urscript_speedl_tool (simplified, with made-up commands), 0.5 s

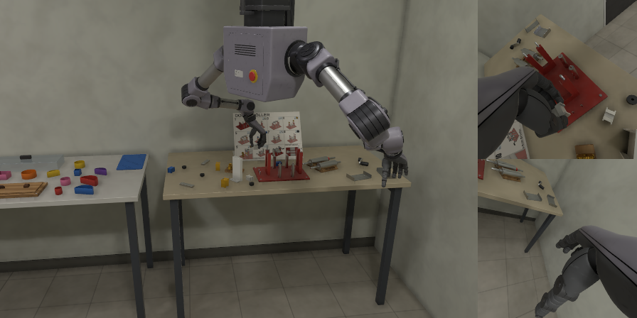R 578 590 1405, 0 100 0, 55 0 84, 96, tips 15 -12 123, 26 105 124, 5 106 125, -16 106 122, -40 102 103. L 91 652 2025, -21 97 -7, -98 -22 -2, 20, tips 16 -30 124, 22 -66 125, 5 -65 125, -12 -63 122, -31 -62 109. Base. Camera 822, 0 34 94, 100 0 0

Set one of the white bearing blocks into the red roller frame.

right: speedl(in_tool([0.000, 0.000, 0.000, 0.00, 0.00, 0.00]), a=5)
right: rq_move(0)
right: set_thumb([0.000, 0.000, 0.000])
right: set_index([0.000, 0.000, 0.000])
right: set_middle([0.000, 0.000, 0.000])
right: set_ring([0.000, 0.000, 0.000])
right: set_little([0.000, 0.000, 0.000])
left: speedl(in_tool([0.023, -0.120, -0.010, 0.05, -0.04, -0.03]), a=5)
left: rq_move(241)
left: set_thumb([-0.001, 0.006, 0.001])
left: set_index([0.000, -0.002, 0.000])
left: set_middle([0.000, 0.002, 0.000])
left: set_ring([0.000, 0.000, 0.000])
left: set_little([0.001, 0.005, 0.000])
set_base([0.000, 0.000, 0.000])
